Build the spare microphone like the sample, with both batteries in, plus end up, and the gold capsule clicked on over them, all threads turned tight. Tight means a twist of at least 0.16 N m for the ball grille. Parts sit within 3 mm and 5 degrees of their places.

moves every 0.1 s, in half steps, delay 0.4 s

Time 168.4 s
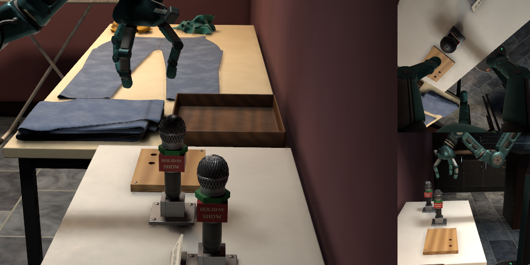C520 R470580555498600500402498478100t500442652i550529653m450529653e400560550

hold
hold
hold
hold
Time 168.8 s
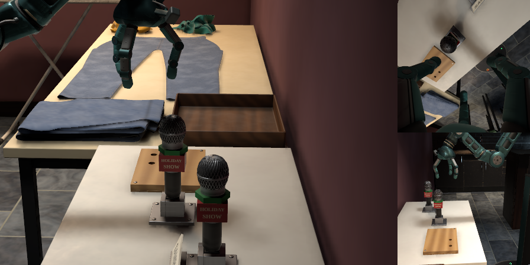C520 R470580555497600500402497478100t500442652i550529653m450529653e400560550

hold
hold
hold
hold
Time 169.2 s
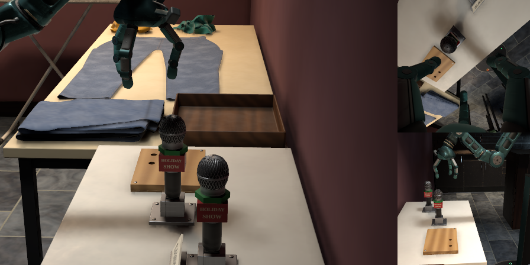C520 R470580555497600500402497478100t500442652i550529653m450529653e400560550

hold
hold
hold
hold
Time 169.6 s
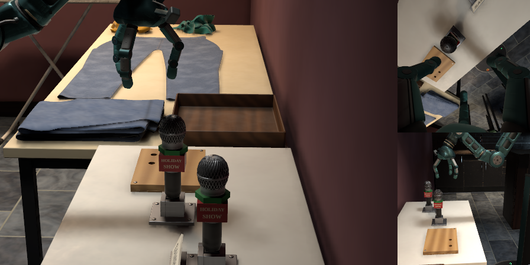C520 R470580555497600500402497478100t500442652i550529653m450529653e400560550

hold
hold
hold
hold
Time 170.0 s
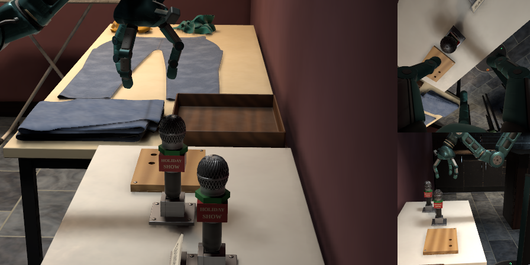C520 R470580555497600500402497478100t500442652i550529653m450529653e400560550

done
